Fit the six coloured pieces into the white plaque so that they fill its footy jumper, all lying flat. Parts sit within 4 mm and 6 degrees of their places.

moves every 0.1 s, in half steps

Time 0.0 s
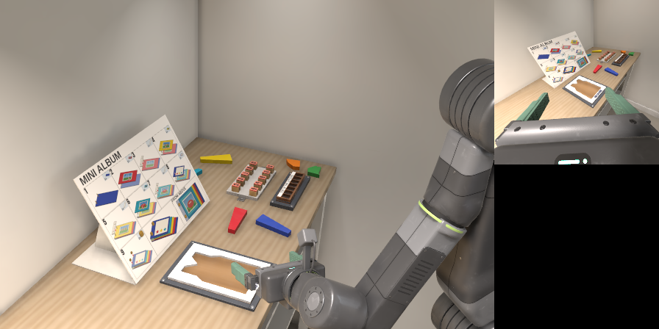C528 R518657448460535584591506541110e586559411

R501500502
B501498501
B504493505
B508486511
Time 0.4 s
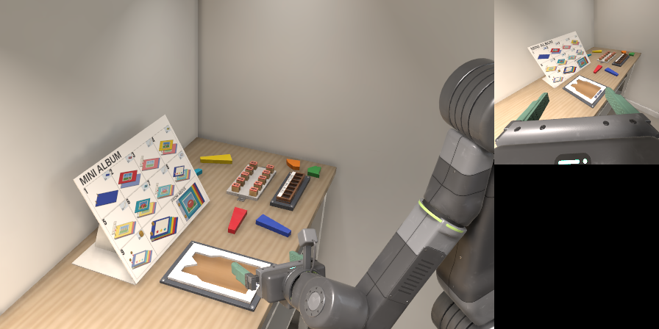C528 R518657448459535584591506542110e587559412

B513478517
B517472521
B521466526
B524460530
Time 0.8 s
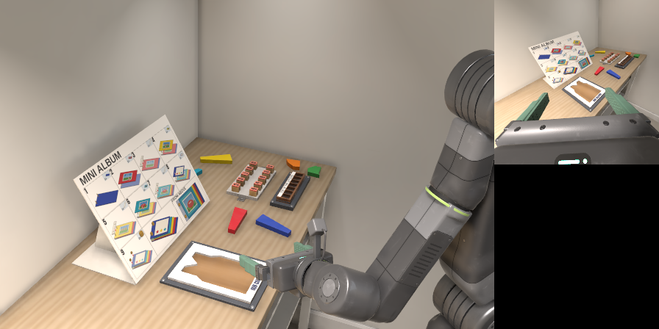C528 R522657455453535581588506548110e592559423

B527455535
B530451538
B533447541
B535444543
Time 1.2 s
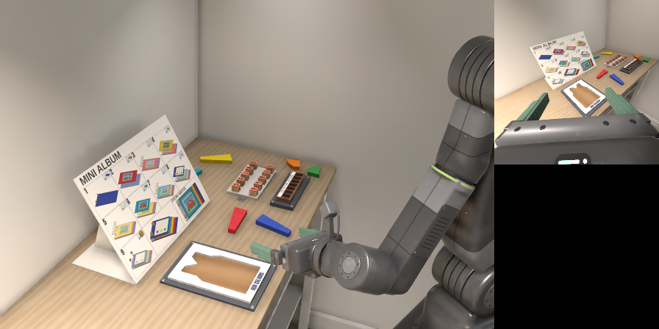C528 R526657468444535575581506558110e599559442

B536442545
B537440546
B538439547
B538440547
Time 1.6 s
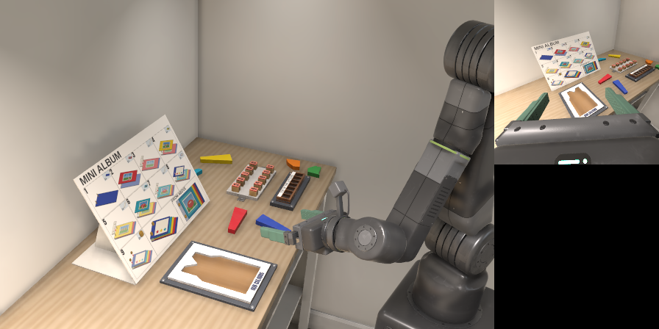C528 R529657483434535566572506569110e605559467

B537441546
B536443544
B534445542
B532449540
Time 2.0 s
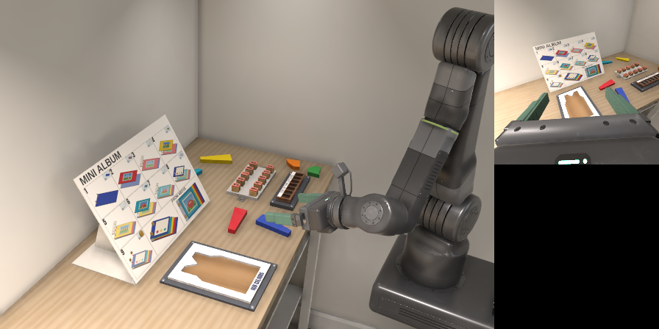C528 R530657497426535557563506578110e607559492

B529453537
B526457533
B523462528
B519468524
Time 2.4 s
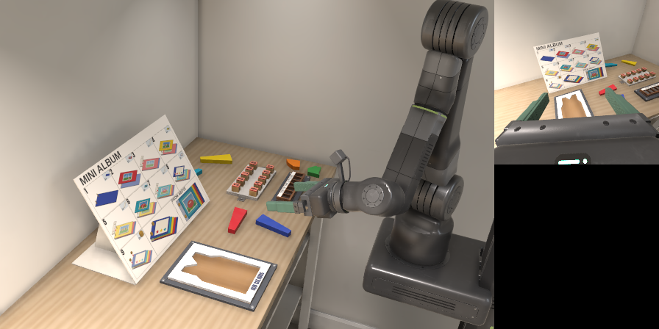C528 R530657508421535550555506583110e606559511

B515475520
B511482514
B507489509
B503495504
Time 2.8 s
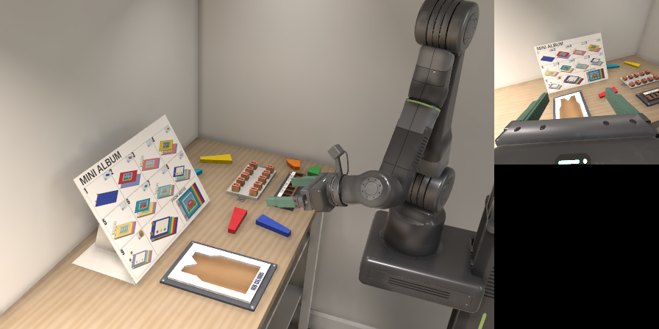C528 R529657512419535547552506585110e605559520

hold
hold
hold
hold
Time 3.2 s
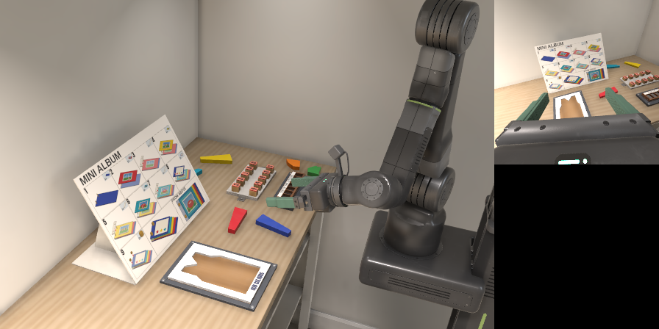C528 R529657511419535547552506585110e606559520

R502500504491502500500
R503500507480506500500
R508502523467512500500
R513506538455518498477
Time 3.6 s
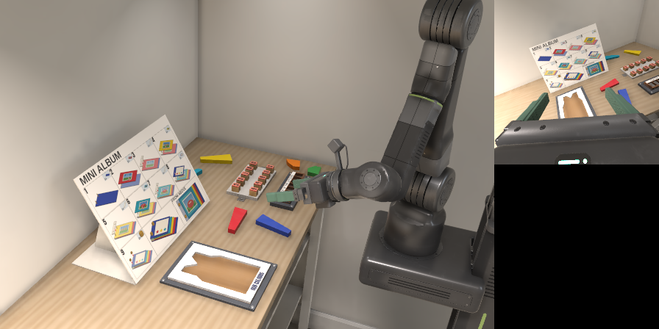C528 R530657514422544545557521579110e608557524

R519508555450522497500
R524510566450524497500
R525512574450528497500
R528514580452530496500
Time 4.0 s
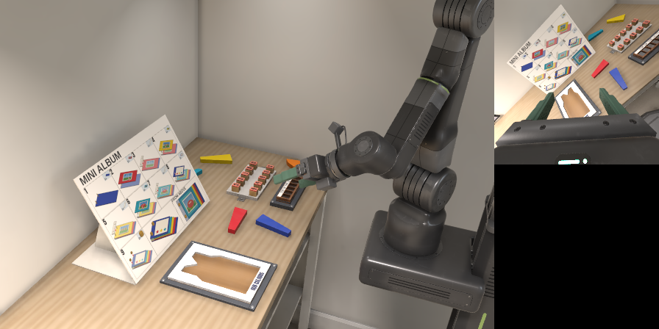C528 R535660529431562539571545554087e620555539

R529514583454530495500
R532516584455532494500
R530518585457536493500
R530520585457538493500
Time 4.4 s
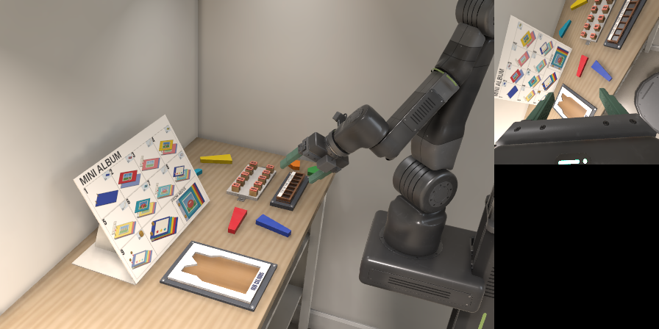C528 R541663545442575532581554523087e636556548

R530522585458538491500
R531522587462540489500
R529524588466542489500
R530528590467544491500
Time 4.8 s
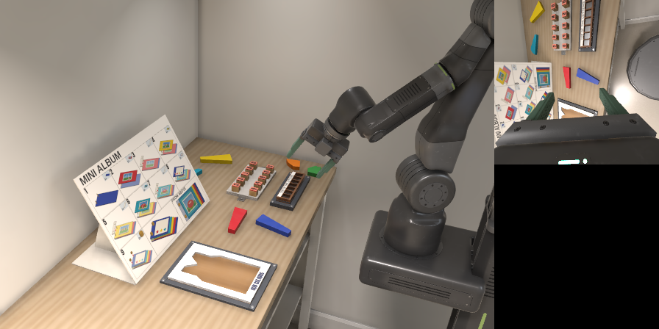C528 R547668563455586523585549482087e642557543

R531530591470546492500
R532532593472548491500
R533534595475552494500
R533538597478552495500
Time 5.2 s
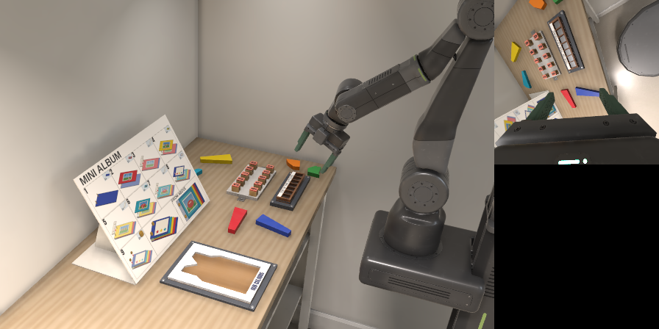C528 R555675586467593517570536439087e630556538

R535540596481552498500
R535542596482554499500
R535544596483554501500
R535544596483552501500
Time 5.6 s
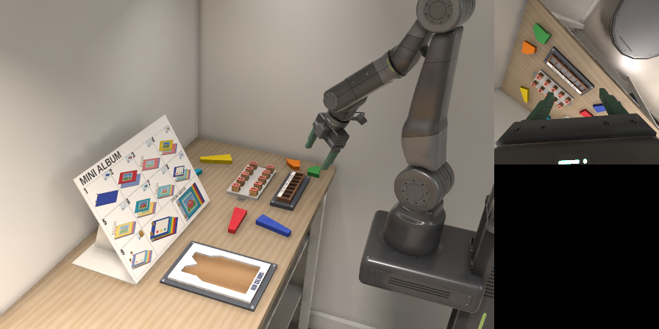C528 R562684607472595516540526412087e613556548

R534546594482552504500
R534548592481552507500
R532548589482550508500
R529548583483548510500
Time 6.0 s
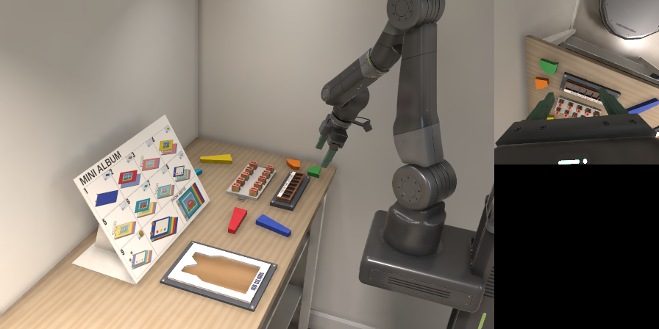C528 R568693624472595513507516402087e603560567

R522548571484544509500
R515546557485540507500
R507542539486536504500
R500536524489530505500
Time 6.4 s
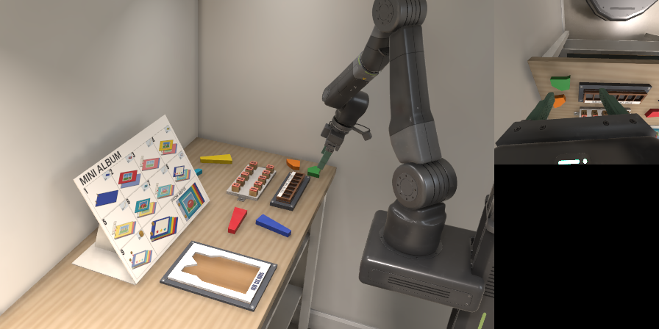C528 R572704638470595511473503404087e598567584

R497526512493520503500
R497516503496512502500
R497506499500506500500
hold
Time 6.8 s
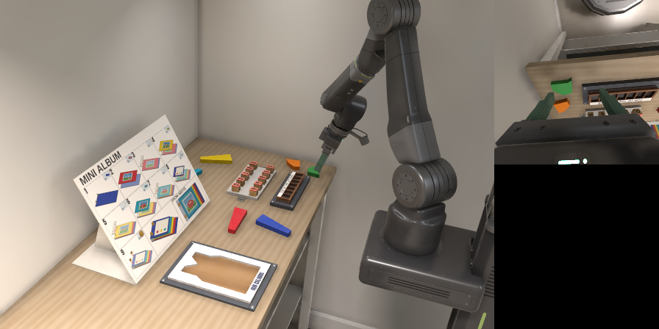C528 R571707639470595511465500406087e596570588

R501500497500500500500
hold
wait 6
R500496496
hold
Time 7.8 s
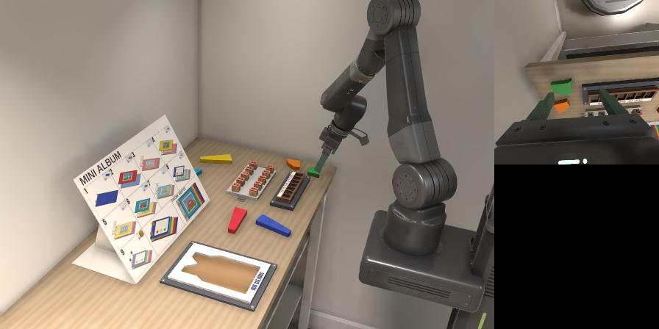C528 R571707639470595511465500406087e596570588

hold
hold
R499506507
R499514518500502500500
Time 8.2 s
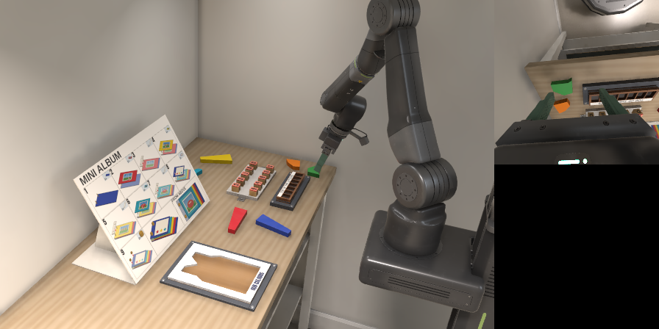C528 R571708640470595511465500406087e596570589

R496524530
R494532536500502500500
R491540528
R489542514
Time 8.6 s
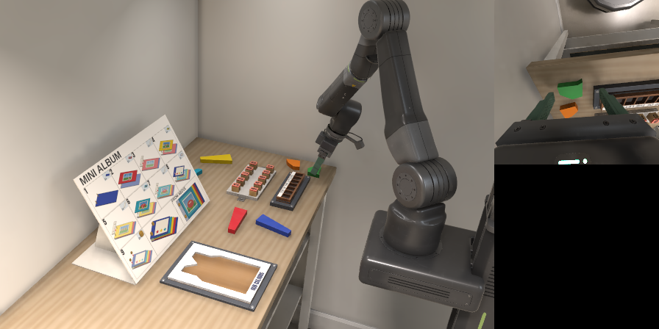C528 R570714647470595511464499407087e593576597

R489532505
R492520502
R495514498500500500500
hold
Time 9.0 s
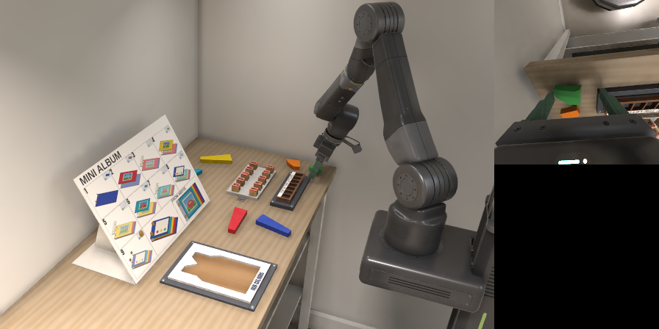C528 R569719648471595513464502407088e591578600

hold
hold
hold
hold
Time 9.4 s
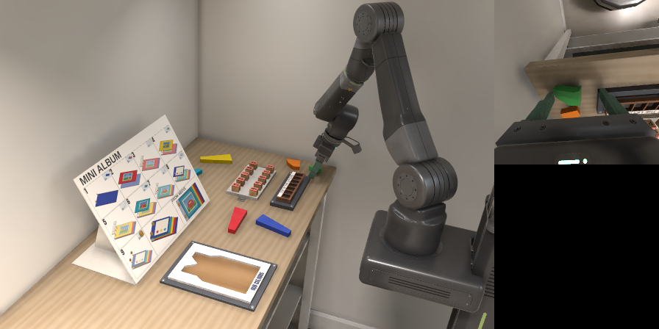C528 R569719648471595514463503407088e590579600

hold
R497498493
R497484493495500503491
R497458495
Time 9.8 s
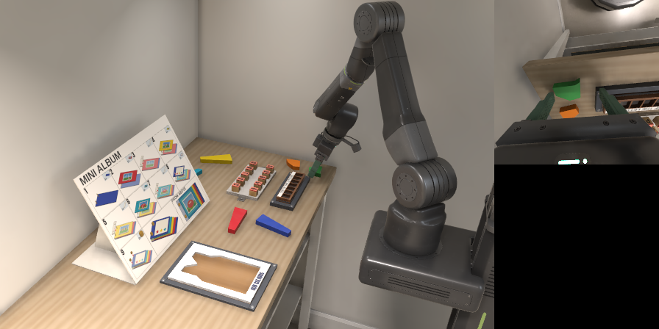C528 R568717648471595512463501407087e591578599

R499432494498502501500
R500410485501506502500
R498400477501510502500
R501398484498518501500
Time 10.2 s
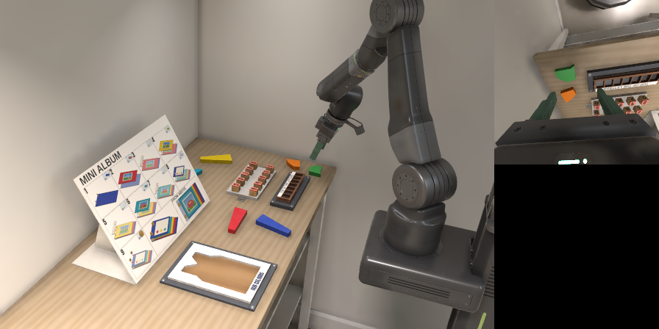C528 R568697644471595514458500409079e597568585

R508404498496524500500
R511416506496522500500
R512428508497516499500
R510442507
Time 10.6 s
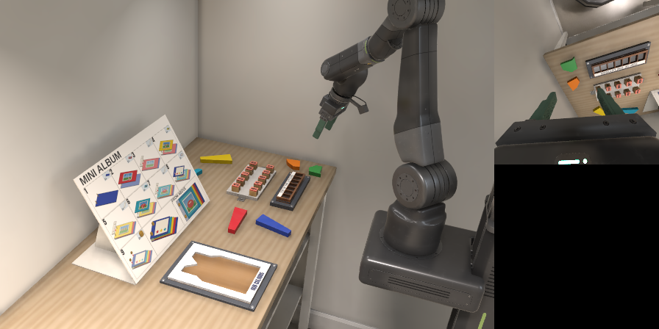C528 R570680646473595516445498416079e604561572

R504454505501502502500
R501470502501502502500
R500482500
R500490500500502500500
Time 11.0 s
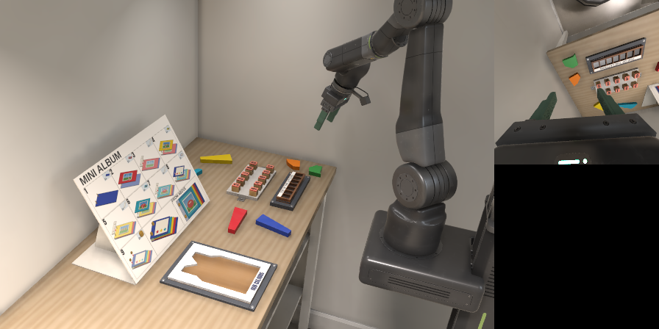C528 R571674647473595516444498417079e607560568

hold
hold
hold
R501504497
R501512497e500512500
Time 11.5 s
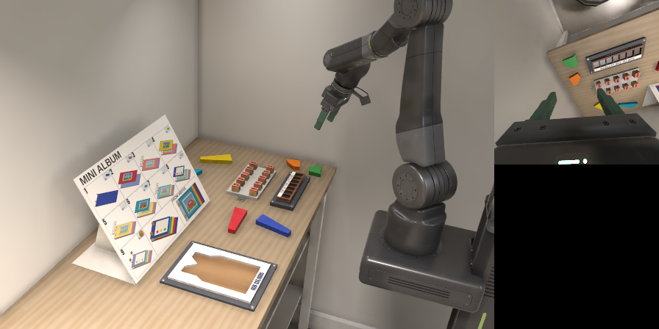C528 R571675647473595516444498417079e607560568

R499524498e500526500
R499536498e500538500
R499546498e497542503
R501550497e498544505
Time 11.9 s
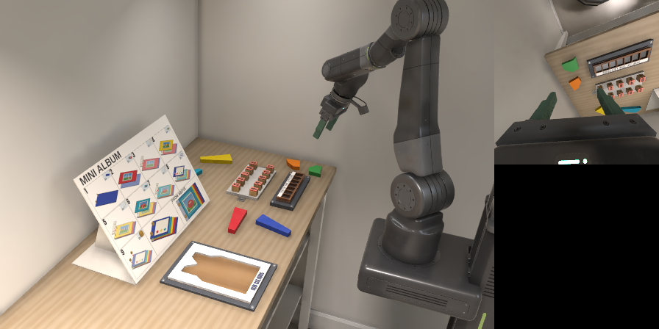C528 R571684647473595516444498417079e607567568

R501546497e498544505
R501538497e500542500
R499538498e500540500
R500538500e500540500
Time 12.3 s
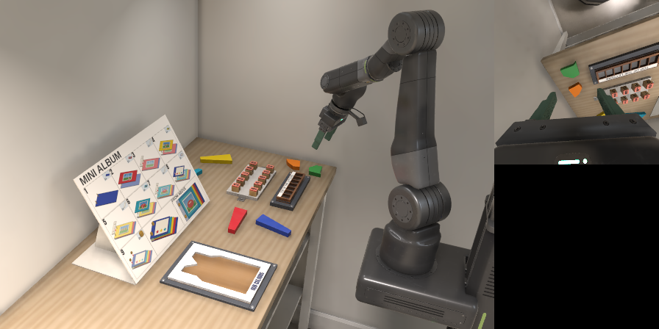C528 R571693647473595516444498417079e606576569

R500540500e501542502
R501540497e500542500
R501538497e500540500
R499538498e500540500
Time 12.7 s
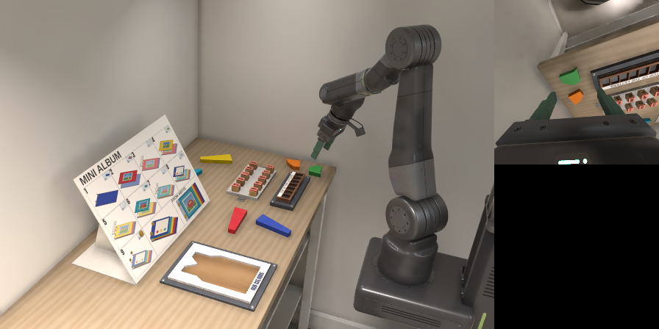C528 R571701647473595516444498417079e606585569

R499538498e500542500
R499540498e500542500
R501536497e502540499
R501530497e503538497
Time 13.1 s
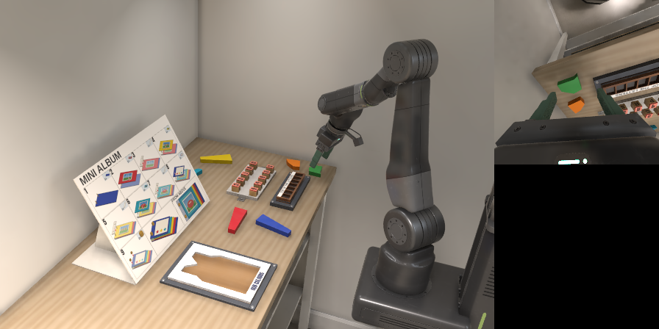C528 R571710647473595516444498417079e606594569

R502518499e504530494
hold
hold
hold
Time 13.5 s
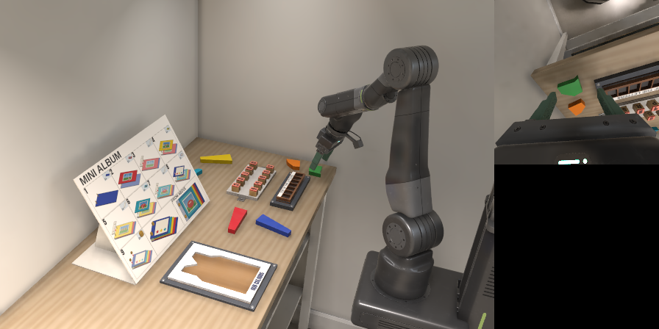C528 R571711647473595516444498417079e607597568

hold
R499500498
R500500500500496500500
R502500504500488500500
R507502510502480499500
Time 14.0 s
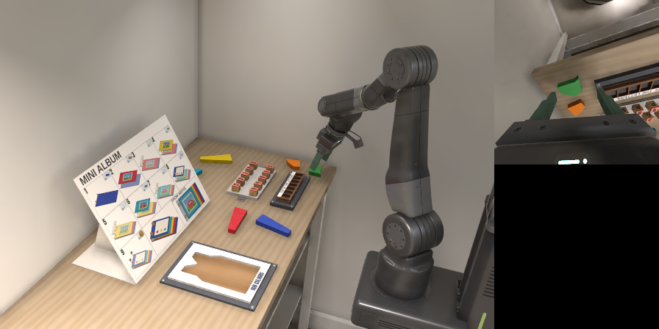C528 R571711647472595515447498415079e607597569

R508506514502472499500
R505514515503470501500
R498530514503480501500
R491536509502490499500
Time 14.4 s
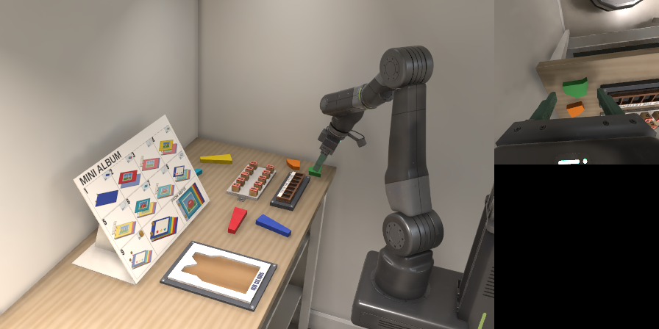C528 R572715651469595511464499407079e606599575

R488530503
R494520501
hold
hold
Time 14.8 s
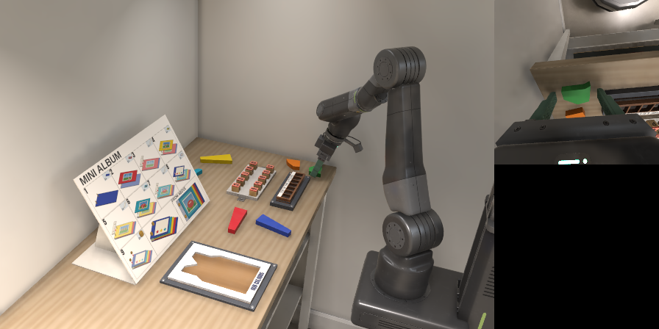C528 R570720652470595511465500406079e604601578

hold
hold
R499498498500500500468
hold
hold
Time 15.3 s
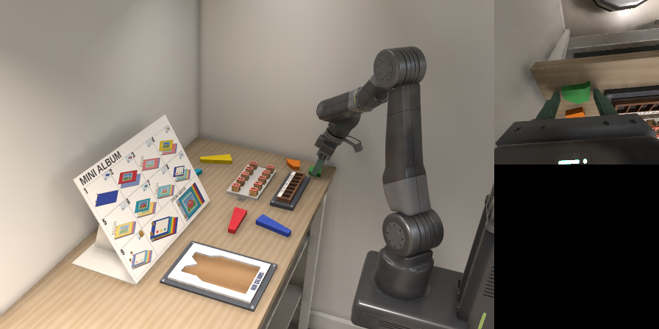C528 R570720652470595511465499406054e604601578

hold
hold
hold
R501500497500500500493
R501500497500500500504
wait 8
R499488498502498499490
R498474496502494499500
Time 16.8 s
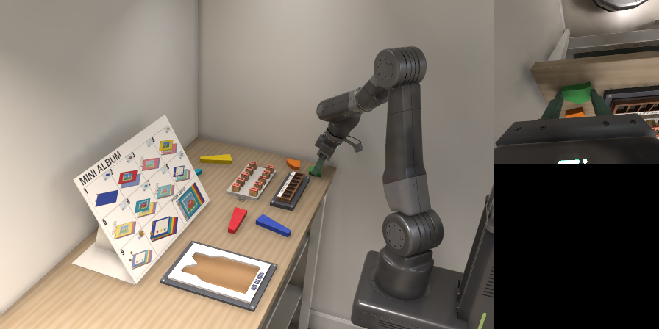C528 R570720651470595511466500406052e604601578

R492452488502490499500
R484436474503484497500
R469432452506476495500
R455440430509472496500
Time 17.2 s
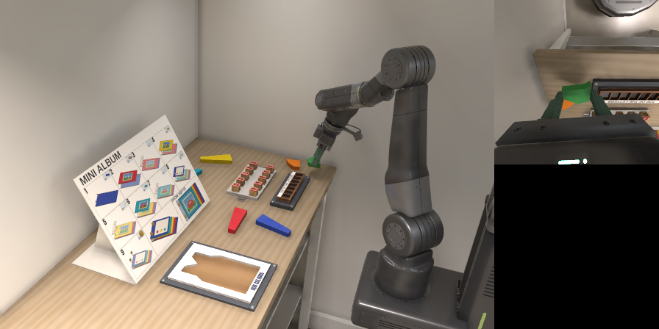C528 R566707646471595510477503403051e607597568

R446456415509472496500
R443472409508472498500
R440482409508472498500
R440484407507474497500
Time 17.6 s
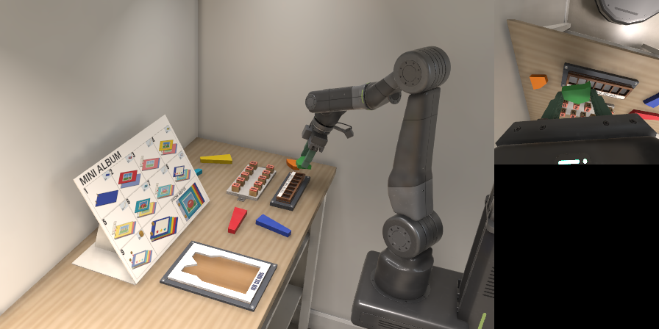C528 R554700628471595511498511401051e610594554

R437486406505474497500
R438486408504472500500
R440488407504472500500
R440488407504474498500
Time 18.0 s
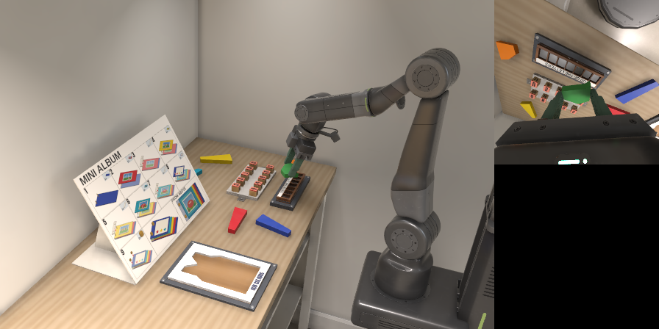C528 R541697608471595509518515403051e614593546

R439492405502472499500
R437494406500472500500
R437494406498472501500
R437496406497472499500
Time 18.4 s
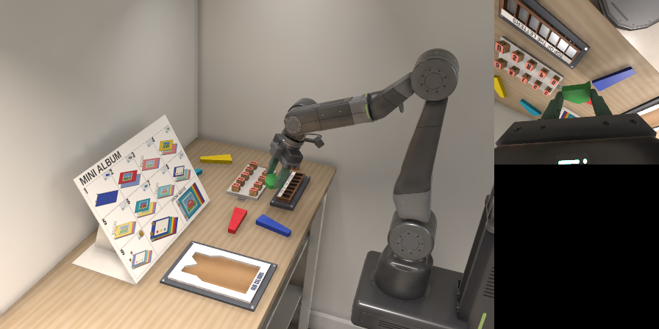C528 R528696587470595505538516409051e614593544

R437498406496470500500
R437500406494470501500
R437502406493470499500
R436504404493470499500
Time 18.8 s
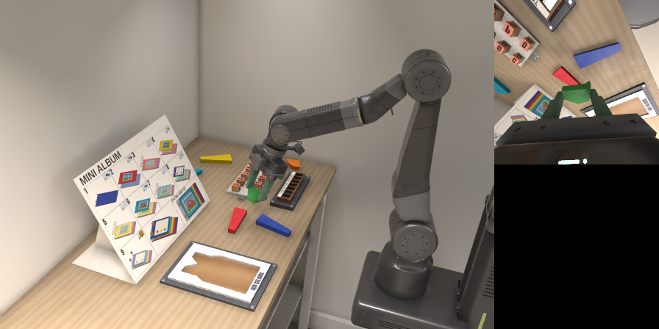C528 R514696567471596495557513419051e607594543

R434506405493470499500
R437506406493470499500
R438508408492470497500
R438510408491470495500
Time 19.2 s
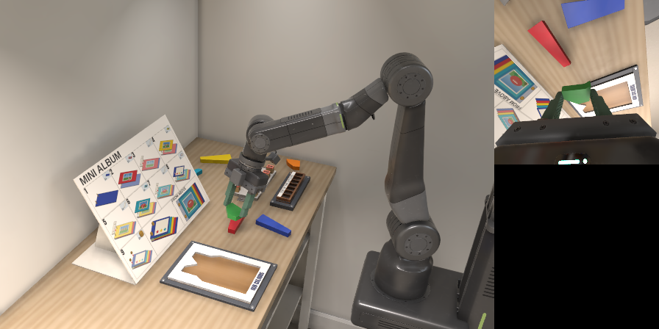C528 R501697546475596485574509433051e596596540

R439514409492470493500
R442518417492472493500
R452526429493474494500
R463534444494474496500
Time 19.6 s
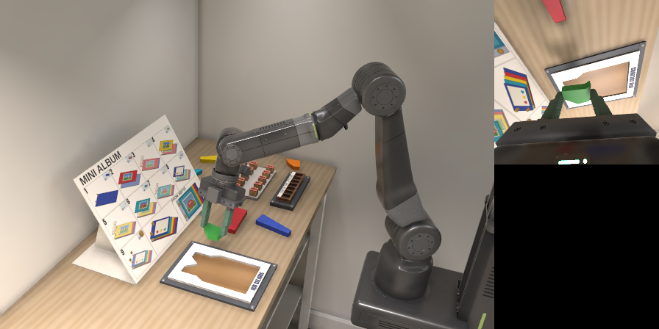C528 R489701528485596476587501450051e580601536

R476538463495478498500
R486536480496484500500
R496528491496490502500
R499518498
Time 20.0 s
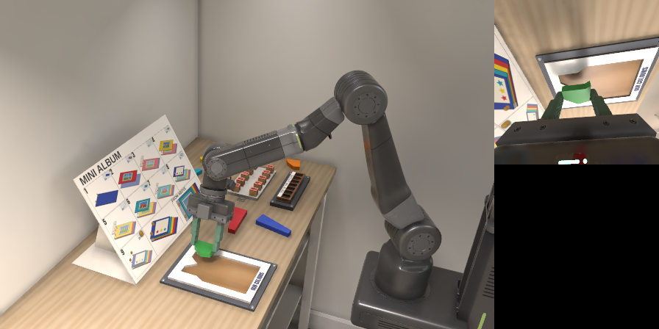C528 R485709522489595472592499462051e571605534

hold
hold
R503498501500498500500
hold
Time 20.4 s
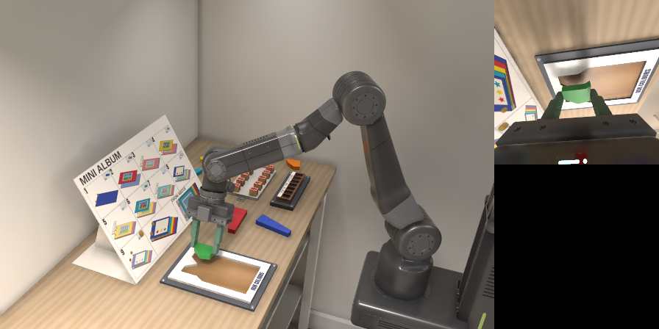C528 R485710522489595471593500463051e571606534

hold
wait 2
R503498503
hold
R503498503
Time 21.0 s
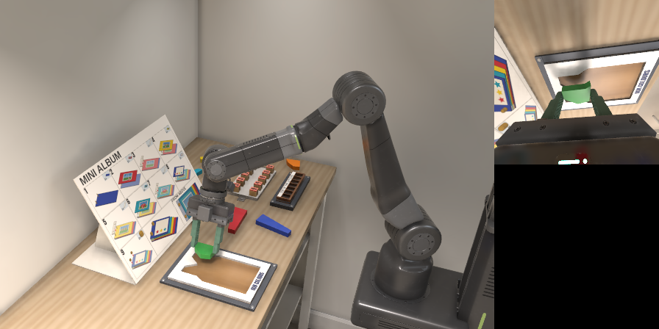C528 R485710523489595471593499463051e571606534

hold
hold
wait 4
R500508504498502501500
R498516510
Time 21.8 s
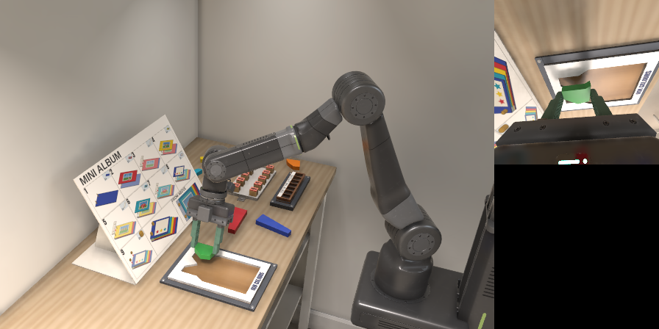C528 R485712523489595471593499462051e571606534

R498520510
R500518504
R503518501
R503516501
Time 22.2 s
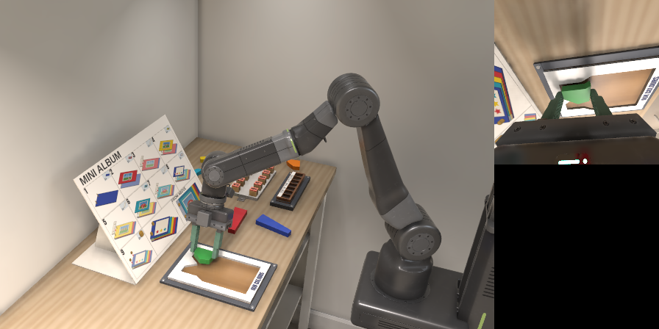C528 R484716524489595471593499462051e568607535

R501510502
R499504503
R497500503
R498500505
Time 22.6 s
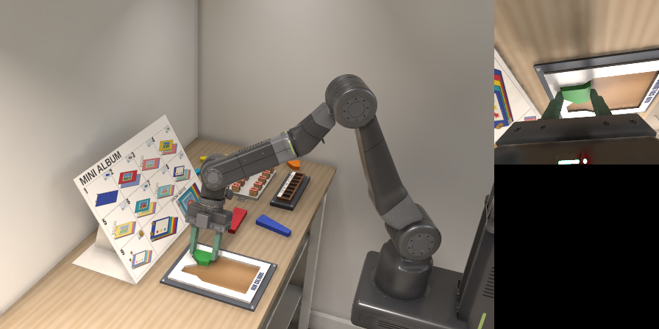C528 R484717525489595471593499462051e567608535

R498500505
R498500505
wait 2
R503498501500500500500
hold
R503498501500500500510
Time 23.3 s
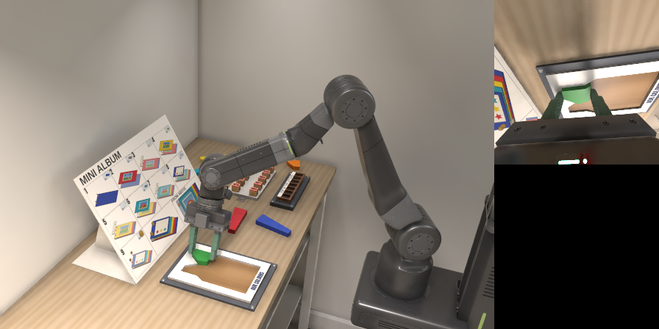C528 R483718525489595470592499462051e566609535

R503498501500500500506
hold
hold
hold
hold
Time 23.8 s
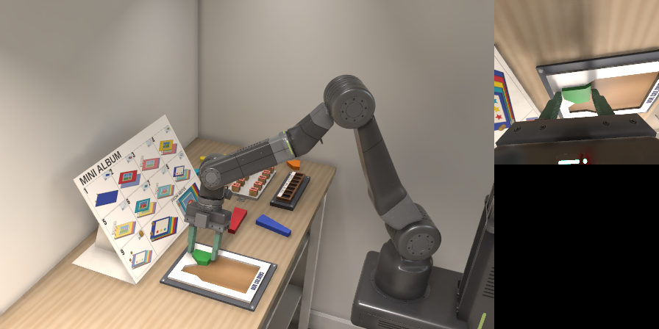C528 R483718525489595470592499462057e566609535

hold
hold
R503486501500502500500
R504472505500506500526
R512452517502512499500
